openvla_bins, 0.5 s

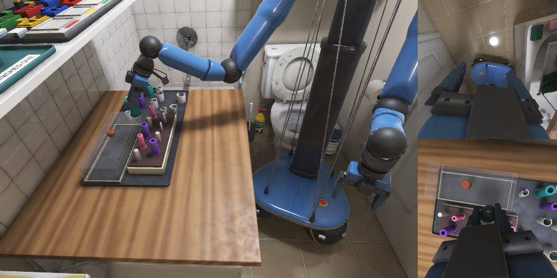R -297 -143 950, -45 75 48, -27 -63 73, 35. L 426 177 728, 4 75 66, -89 -27 37, 94. Camera 683, -4 -75 -66

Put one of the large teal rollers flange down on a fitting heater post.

146 186 53 127 99 102 84 128 128 128 128 128 128 255
